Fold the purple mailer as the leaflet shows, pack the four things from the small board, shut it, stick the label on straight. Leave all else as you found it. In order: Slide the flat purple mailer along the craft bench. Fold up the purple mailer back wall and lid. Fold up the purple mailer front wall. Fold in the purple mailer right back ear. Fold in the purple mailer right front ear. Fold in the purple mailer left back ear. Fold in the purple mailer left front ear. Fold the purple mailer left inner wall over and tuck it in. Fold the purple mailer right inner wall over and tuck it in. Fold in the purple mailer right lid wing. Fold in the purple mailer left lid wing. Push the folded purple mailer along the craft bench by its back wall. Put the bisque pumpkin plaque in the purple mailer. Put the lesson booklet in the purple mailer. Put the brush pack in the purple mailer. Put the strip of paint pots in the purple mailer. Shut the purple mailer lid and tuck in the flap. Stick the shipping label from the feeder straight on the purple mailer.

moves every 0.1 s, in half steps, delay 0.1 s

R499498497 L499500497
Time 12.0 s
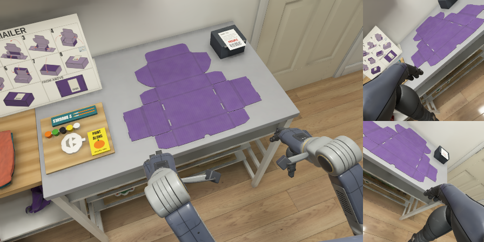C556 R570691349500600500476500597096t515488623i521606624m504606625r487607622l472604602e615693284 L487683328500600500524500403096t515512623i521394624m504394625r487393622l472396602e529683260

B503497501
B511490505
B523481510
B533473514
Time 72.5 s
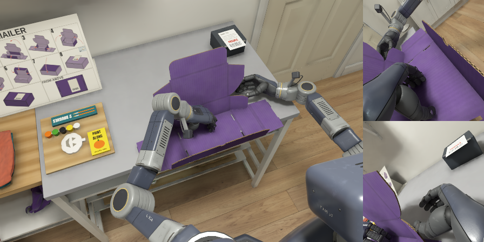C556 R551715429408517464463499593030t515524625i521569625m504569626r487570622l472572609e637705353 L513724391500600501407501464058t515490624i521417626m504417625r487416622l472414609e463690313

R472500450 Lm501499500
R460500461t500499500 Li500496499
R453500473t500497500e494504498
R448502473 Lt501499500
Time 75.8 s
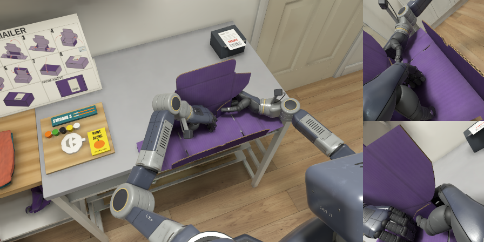C556 R533715411408517464463499593014t515534623i521564625m504564626r487566621l472563610e637712344 L513724390500600501407500464058t515490624i521416625m504417625r487416622l472414609e463690313

R546500520t500491501i500505500m500506500r500503500l500507499 Lt502495500
R544500524t500490501i499506500l501509499
R541500522t500495501i499503501m500501501l501504500
R540502518t500499500i500501500 Li500505500
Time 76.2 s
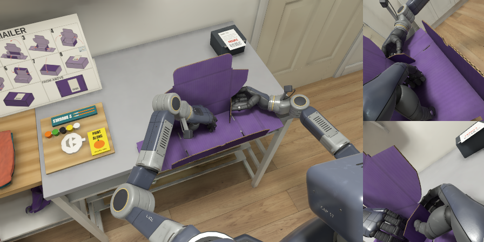C556 R543715416408517464463499593031t515524624i521570625m504570625r487570621l473572609e639711343 L513724390500600501407501464058t515490624i521416625m504417625r487416622l472414609e463690313

R541500516t500501500i500498500r500500501
R539500515e516490504
R555496508 Lm499497502
R578494494
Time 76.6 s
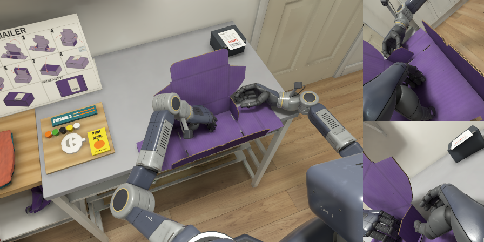C556 R552715419408517464463499593030t515524624i521569625m504569626r487570622l473572609e641710343 L513724390500600501407501464058t515490624i521417625m504417625r487416622l472414609e463690313

R587492476
R583494457e537508444 Lt502495501
R570496437e532514429 Li501502501
R553498420e520522416
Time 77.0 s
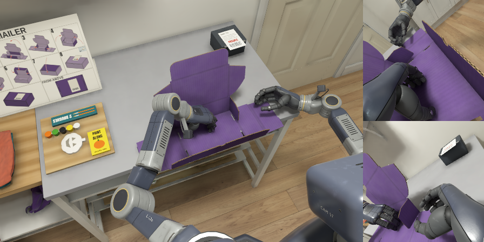C556 R570713412408517465464499593030t515524624i521569625m504569626r487570622l473572609e648711334 L513724390500600501407501464056t515490624i521420625m504417626r487416622l472414609e463690313

R539502410e506526408 Lt502495500i500499500
R536502409e496526406 Lm499497501
R529502425 Li500498500
R517502451 Li500498500
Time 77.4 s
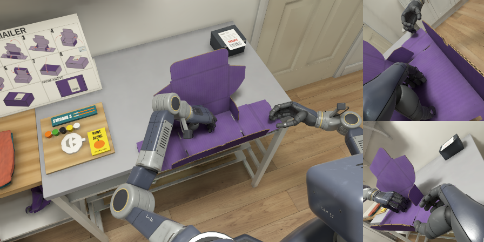C556 R580713394408517465464499593030t515524624i521569625m504569626r487570622l473572609e650716314 L513724390500600501407501464056t515489625i521420626m504416626r487416622l472414609e463690313

R506504468 Li500497500m500498501
R505504472
R506502472 Li500497500m500499501
R504496474503498499500e448526480 Li500497500
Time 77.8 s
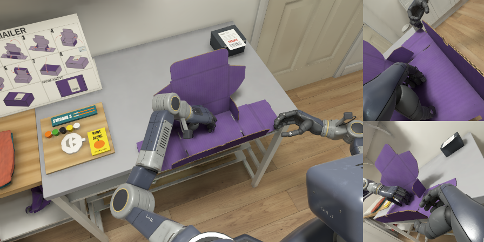C556 R582714386408517464464499593030t515524624i521569625m504569626r487570622l473572609e647719305 L513724391500600501407501464057t515489625i521419626m504415626r487416622l472414609e463690313

R503500471e374554487 Li500496500
R484508457498500499500e330554485 Lt502496500
R461510446e322532484 Li500496500m500500501
R453504473e389512493
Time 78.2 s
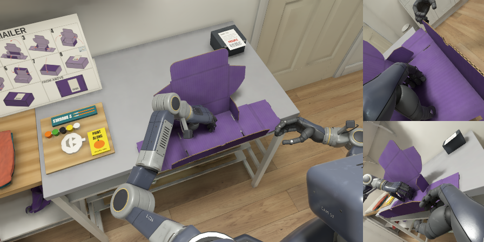C556 R581714379408517464464499593030t515524624i521569625m504569626r487570622l473572609e624728301 L513724391500600501407501464058t515489625i521417625m504416625r487416622l472414609e463690313

R451502515
R452502541 Lt501497500i499500500
R452502552e560496528 Li500501500m500501500
R445500541e538496528
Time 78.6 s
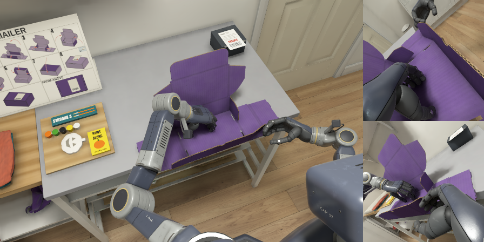C556 R570715381409518464463500593030t515524624i521569625m504569626r487570622l473572609e616729301 L513724391500600501407500464059t515490624i521415625m504416625r487416622l472414609e463690314

R442500522 Li500501500
R445500502
R448500486
R445500483i500502501
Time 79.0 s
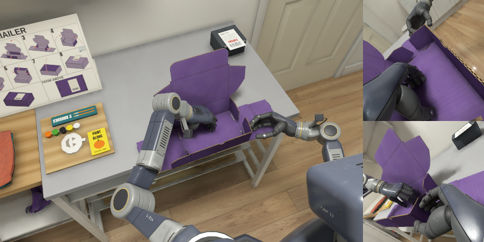C556 R558715385408518464463500593029t515524624i521568625m504569626r487570622l473572609e621728306 L513724391500600501407500464059t515490624i521416625m504416625r487416622l472414609e463690314

R440500488 Li499502500m499501501
R442500490
R446500494
R465500497t500502500i500499500m499500500
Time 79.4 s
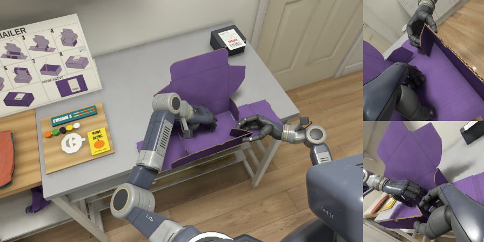C556 R546715383408517464463499593032t515523624i521570626m504569626r487570622l473572609e616729303 L513724391500600501407500464059t515490624i521416625m504416625r487416622l472414609e463690314

R486500499
Rt500503500 Li500502500m500501501
hold
Rt500502500i500498500m501498500r500497500l500499500 Lt502495500i500503500
Rt500501500m501494500r500494500l500495500
